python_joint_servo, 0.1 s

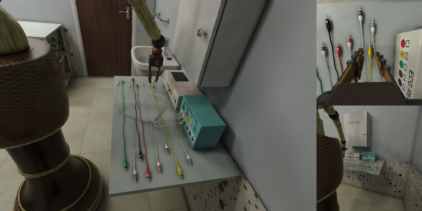R joints -6 56 31 54 13 35 -76, 746 108 65, 5 13 -99, 95 -33 0, 34. Torso joints 381. Base. Camera 207 -769 604, 46 66 -60, 86 -50 11
arm.servo_j([-0.099, 0.983, 0.545, 0.948, 0.228, 0.607, -1.324])
arm.gripper.move(0.034)
torso.move(0.381)
base.move(0.000, 0.000, 0.000)

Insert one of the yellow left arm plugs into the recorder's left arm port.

arm.servo_j([-0.092, 1.024, 0.547, 0.924, 0.237, 0.586, -1.340])
arm.gripper.move(0.019)
